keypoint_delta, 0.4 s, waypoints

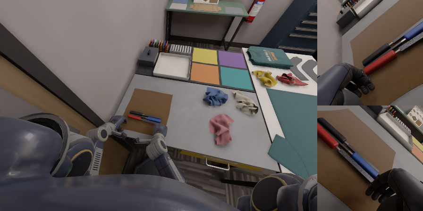R -7 675 213, 1 100 7, 12 -7 99, 36, tips 15 21 124, 21 72 125, 4 73 125, -12 73 122, -27 75 109. L -228 676 264, 1 100 7, -21 7 -98, 37, tips 15 -21 124, 21 -73 125, 4 -73 125, -13 -73 122, -28 -75 109. Base. Head 12 58. Camera 1462, 0 85 53, 100 0 0

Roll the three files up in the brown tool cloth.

R500508503501500493503500502t500500500i500500500m500500500r500499500l500500500 L501515503498500495500499504t500500500i500500500m500500500r500500500l500500500 B500500500 E500500
